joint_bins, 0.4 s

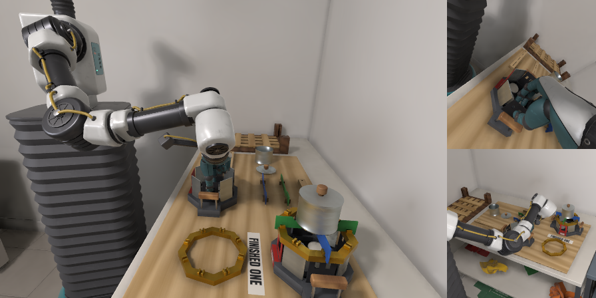R joints 25 48 74 88 -101 -82, 429 -432 88, 1 11 -99, 19 98 12, 17, tips 15 31 124, 24 62 125, 6 63 125, -10 40 65, -21 39 59. Torso joints 423. Base. Camera 353 -969 391, 19 92 -35, 98 -20 1

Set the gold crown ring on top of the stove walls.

128 137 137 137 129 143 45 128 128 128 128 129 128 128 128 128 128 128 128 128 128 128 128 128 128 128
